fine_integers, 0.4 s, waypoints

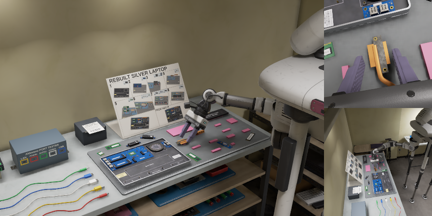R 770 16 35, 4 61 -79, 100 -6 0, 46. Base. Camera -442 1024 962, 73 -52 -44, -59 -81 0
77046,1641,3517,-19013,-17898,-6517,4640,0,0,0

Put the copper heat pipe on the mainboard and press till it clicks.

77107,1580,3180,-19013,-17876,-6643,640,32,56,-1
